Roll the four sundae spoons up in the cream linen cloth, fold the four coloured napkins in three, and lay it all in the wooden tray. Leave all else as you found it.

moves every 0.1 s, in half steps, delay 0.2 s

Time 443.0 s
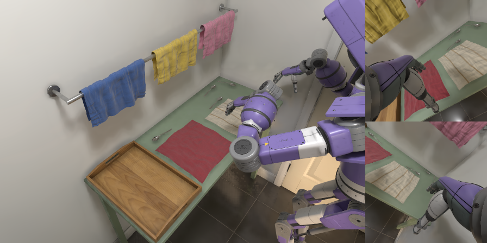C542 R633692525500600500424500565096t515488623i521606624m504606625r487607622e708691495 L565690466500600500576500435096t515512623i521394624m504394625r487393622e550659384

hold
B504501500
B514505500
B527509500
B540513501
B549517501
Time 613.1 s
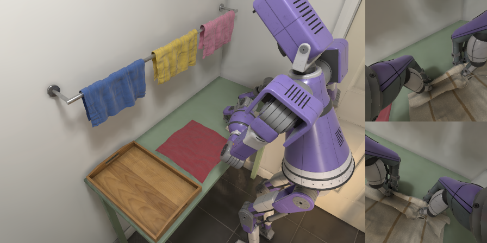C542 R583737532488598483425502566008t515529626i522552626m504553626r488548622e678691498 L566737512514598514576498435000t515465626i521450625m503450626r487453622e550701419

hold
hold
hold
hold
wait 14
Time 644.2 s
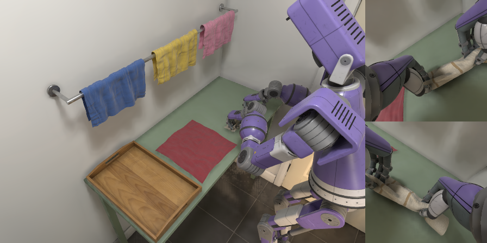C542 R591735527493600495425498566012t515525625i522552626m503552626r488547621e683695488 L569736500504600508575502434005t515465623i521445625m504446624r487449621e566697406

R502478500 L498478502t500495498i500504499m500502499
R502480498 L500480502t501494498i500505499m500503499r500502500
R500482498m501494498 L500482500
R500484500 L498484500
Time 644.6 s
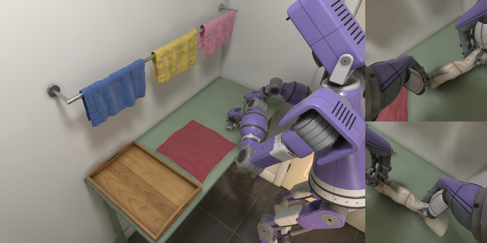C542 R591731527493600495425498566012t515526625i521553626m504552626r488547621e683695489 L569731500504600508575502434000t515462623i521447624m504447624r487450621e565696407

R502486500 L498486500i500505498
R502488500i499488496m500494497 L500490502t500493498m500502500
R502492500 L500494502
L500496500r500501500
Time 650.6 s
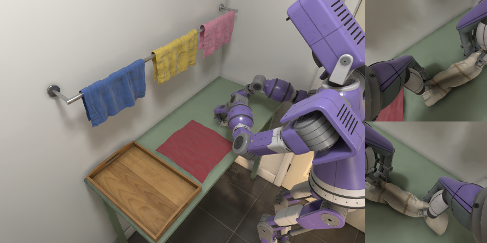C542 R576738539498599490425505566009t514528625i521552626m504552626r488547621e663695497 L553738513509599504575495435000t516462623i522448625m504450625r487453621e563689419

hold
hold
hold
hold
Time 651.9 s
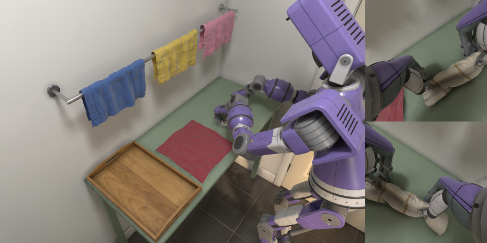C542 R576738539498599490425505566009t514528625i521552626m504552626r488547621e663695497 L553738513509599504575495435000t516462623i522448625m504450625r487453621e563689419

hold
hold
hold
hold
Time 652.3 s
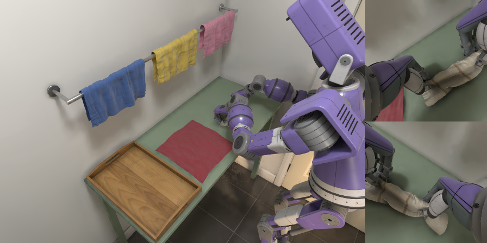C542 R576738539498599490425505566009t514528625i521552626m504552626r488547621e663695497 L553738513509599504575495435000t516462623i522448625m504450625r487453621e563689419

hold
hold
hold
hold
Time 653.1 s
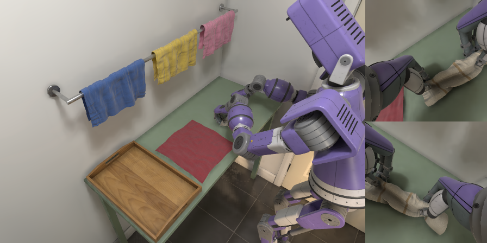C542 R576738539498599490425505566009t514528625i521552626m504552626r488547621e663695497 L553738513509599504575495435000t516462623i522448625m504450625r487453621e563689419

hold
R497500503 L497500503
R495500505t502512497i500495498m500500499r499505501 L495500505t500496499i499501499m500497500r500494501
R493498506t502501499i501509501m500507499r499518502 L493498506t500508501i500488501m500487501r499482502
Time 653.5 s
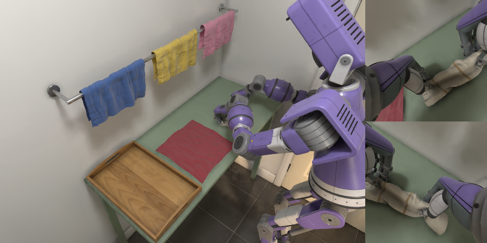C542 R576738540498599490425505566009t514528625i521552626m504552626r488547621e663695497 L553738513509599503575495435000t516462623i522448625m504450625r487453621e563689419

R495496505t501491499i501520500m500519500r500529502 L493496506t499519501i500479501m500475501r498473501
R495494505t501487500i500522499m501523500r500521500 L495494505t499520501i500483500m500482500r500480500e489488506
R495492505i499517498m501517499r501508498 L495490505i500486499m500487499r502491499e483486506
R495486503i499508499m500508499r501505498 L497486503r502494499e482486504
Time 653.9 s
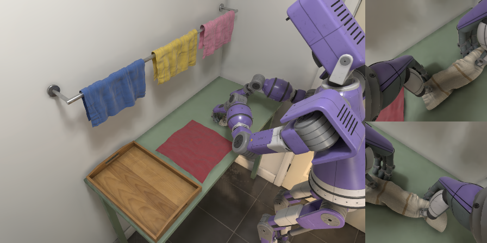C542 R575737541499599490425506566026t515524624i522565627m504565626r487570624e662694497 L552738514510599503575495435027t515474624i521433626m504432626r486432623e562688420

R498484500 L498484500e486490503
R500476500r500503500 L498478500e488490503
R500476500 L500476498
R502476500503498503500 L502476498503500503500
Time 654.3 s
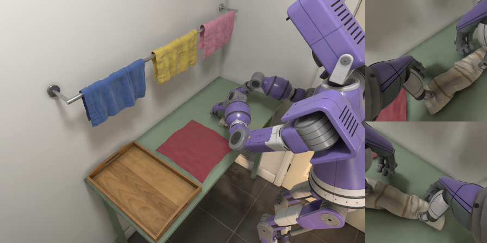C542 R574734541499599490425506566046t515517624i521577625m504577625r488577621e661693498 L551734515509599504575495435044t515483624i521424625m504424625r488423622e559685421

R505478497506498507500 L505478497505500505500
R510474492508500510500 L510474492508500510500
R514470489511502512500 L514468489511500514500
R517470484511500514500 L517470484511500514500
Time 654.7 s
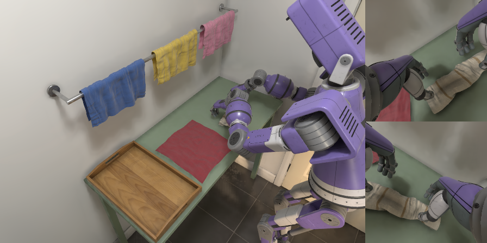C542 R575729541495600493424501565046t515516624i521577625m504577625r487577622e663693499 L552729514506600506576499435045t515483624i521423625m504424625r488423622e557685420

R520474481512500516500 L520474479511500514500
R526478478514500515500 L523478473512500516500
R530480477514500515500 L524480468514500515500
R533482472511500514500 L524482462513500514500
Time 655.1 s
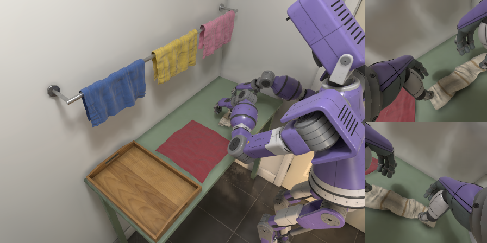C542 R578722538484599502425487565046t515516624i521577625m504577625r487577622e671694495 L555723511495599515575514435045t515483624i521423625m504424625r488423622e557688415

R536484470511500514500 L528484459511500514500e498516464
R541486464513500514500 L531488452511500514500e498516462
R543490464513500514500 L532490450511500514500e501516459
R538494469509500512500 L528494457509500512500e506516464
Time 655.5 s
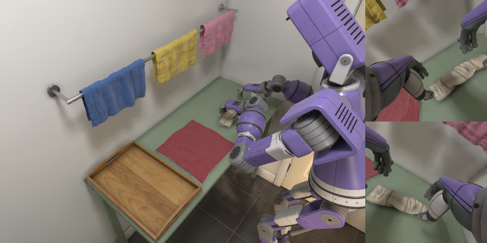C542 R585718532474596511427473563046t515516624i521577625m504577625r487577622e683695488 L561719502485596525573528437045t515483624i521423625m504424625r488423622e557692407

R526496478506500507500 L518498471506500509500e514516472
R512500489503500503500 L509502486e515512482
R503500497 L503500495
hold
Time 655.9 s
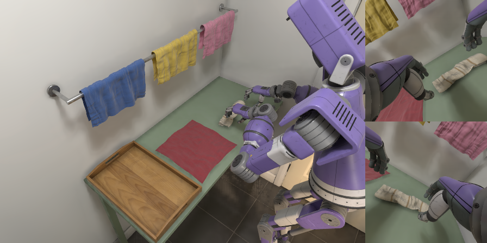C542 R592717526467593517430463561046t515516624i521577625m504577625r487577622e694695478 L565718494477592531570537439045t515483624i521423625m504424625r488423622e558696399

R500502500
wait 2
B500502500
B500506500
B500512500
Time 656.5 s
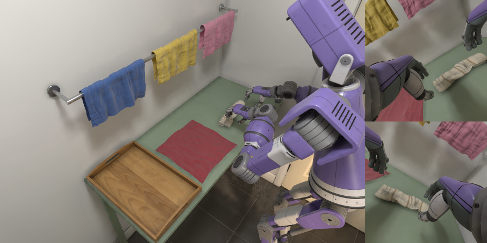C542 R592717526466592517430463561046t515516624i521577625m504577625r487577622e695694477 L566717494477592531570537439045t515483624i521423625m504424625r488423622e559696398

B500519500
B500525499
B500529499
B500533499
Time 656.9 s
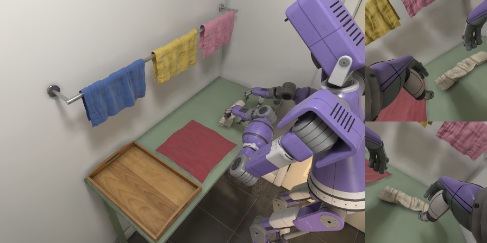C542 R589717522466592517430463561046t515516624i521577625m504577625r487577622e692694473 L563717491477592531570537439045t515483624i521423625m504424625r488423622e556696394

B500535500
B500534500
B500533499
B500530499
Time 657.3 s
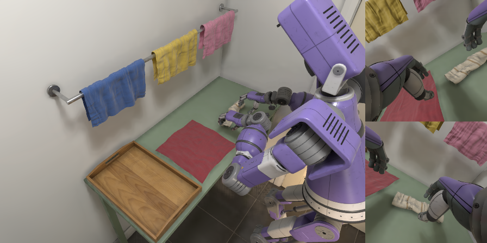C542 R580717512466593518430463561046t515516624i521577625m504577625r487577622e683694462 L554717480477592531570537439045t515483624i521423625m504424625r488423622e547696384

B500527500
B500523500
B500518500
B500511500
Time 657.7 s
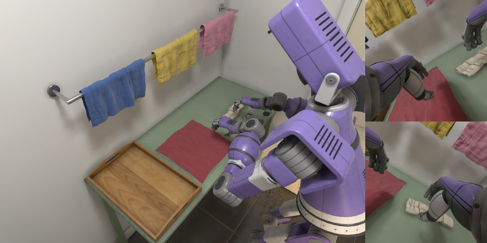C542 R572717501466593518430463561046t515516624i521577625m504577625r487577622e675694452 L545717470478592531570537439045t515483624i521423625m504424625r488423622e538696374

hold
hold
hold
hold
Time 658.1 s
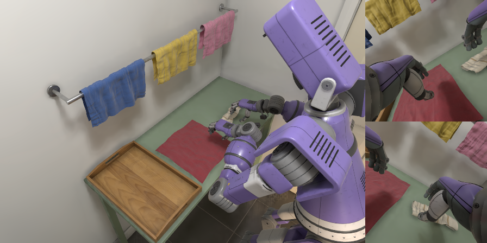C542 R568717497466593518430463561046t515516624i521577625m504577625r487577622e671694448 L541717466478592531570537439045t515483624i521423625m504424625r488423622e535696370

hold
hold
Re512482526
Re523464550
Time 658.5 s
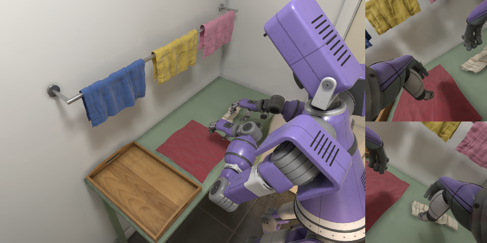C542 R568717498466593518430463561046t515516624i521577625m504577625r487577622e671694448 L542717466477592531570537439045t515483624i521423625m504424625r488423622e535696370

Re523456560
Re519454559
Re515452558
Re510452557
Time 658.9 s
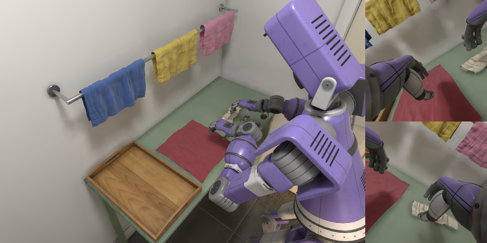C542 R568717498466593518430463561046t515516624i521577625m504577625r487577622e675688456 L542717466477592531570537439045t515483624i521423625m504424625r488423622e535696370

R500500500t500495500i500505500m500506500r500506500e505462542 L500500498t500505500i500495500m500495500r500495500
R499500496t500489500i500511500m500511500r500512500e502484518 L498500492t500511500i500489500m500489500r500489500
R499500488t500484500i500515500m500515500r500516500e501502496 L497500484t501515500i500485500m500485500r500485500
R500502480500500502500i500512500m500511500e503510487 L494502475500500502500t501515500i500485500m500485500r500485500
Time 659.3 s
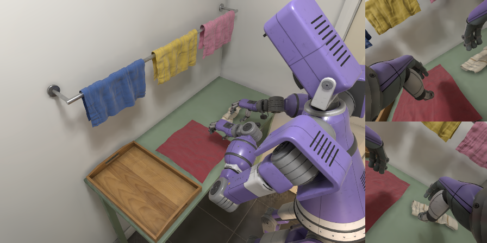C542 R568717497466593518430463561048t515515624i521578625m504579625r487579622e677679468 L542718466477592531570537439047t514484624i521422625m504422625r488422622e535697370

R500500473502500502500i500506500 L490502463502500502500t500510500
R499504466502500502500 L490506453502500502500
R497506460503500503500 L486504446503500503500
R498508453503500503500 L484508438503500503500e482492434
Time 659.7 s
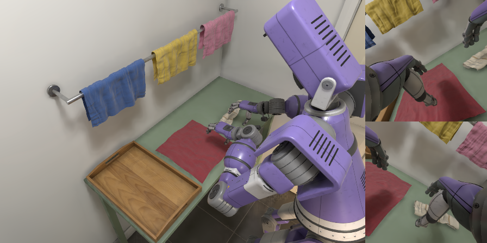C542 R568717494466592518430462561078t515500625i521594625m504593625r487594622e678680466 L540718461477592531569538439082t515502625i522404625m504405625r488404622e533697364

R499510449503500503500 L483510432503500503500e480488429
R499512447503500503500 L482514428503500503500e483486424
R497516449503500503500 L483516432503500503500e486484425
R496516454505500503500 L482516436503498503500e489480431
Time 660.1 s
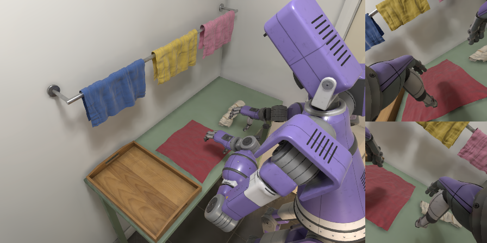C542 R568719484463591520431459560080t515499624i521594625m504594625r487594622e678686457 L537719448475591534568541440085t515503625i522403625m504404625r488403622e529696350

R497518458505500503500 L483518442503498503500e492478436
R497520460503500503500 L484518446503500503500e493478440
R496522462503498505500 L485520450503500503500e494478444
R495522466503498505500 L484522454503500505500e496478452
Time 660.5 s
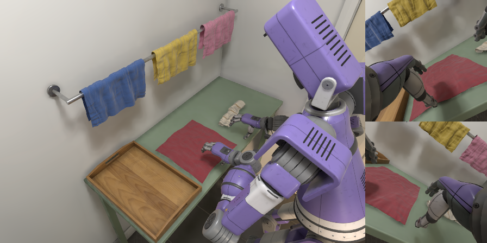C542 R567722474461589523433455559080t515499624i521594625m504594625r487594622e678691446 L533722434472589536568545442085t515503625i522403625m504404625r488403622e527691335

R496522472503500503500 L485522460503500505500
R495524477503500503500 L486524466503500503500
R493524479503500503500 L485524470505500503500
R494528481503500503500 L486528472505500503500
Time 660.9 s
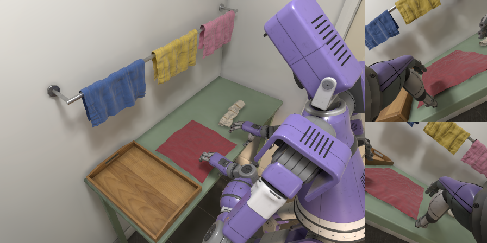C542 R566727467458587525434452557080t515499624i521594625m504594625r487594622e678693436 L529727424469587538566549442085t515503625i522403625m504404625r488403622e526687324

R492532483503500505500 L484532475503500503500
R493534487505500505500 L487536478503500503500
R495536489 L490538482503500503500
R499534494502500502500e490506472 L495534489503500503500
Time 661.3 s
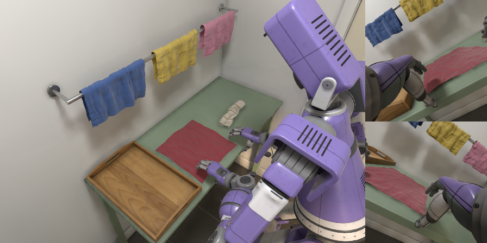C542 R564732462455585527435448556080t515499624i521594625m504594625r487594622e676695427 L526733418467585541565552444085t515503625i522403625m504404625r488403622e526684318

R500534498e491504475 L497532497
R500532500500500502500e489504478 L498530500
R500526500 L498526500
R500520500 L500522500e500506510
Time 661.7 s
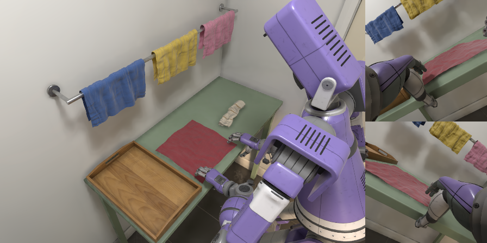C542 R564740461454584529436446555080t515499624i521594625m504594625r487594622e673697419 L524740415465584542563554445085t515503625i522403625m504404625r488403622e528685317

R498512500 L500514500
R500510500 L498508500
R500506500 L500506500
R500504500 L500504500
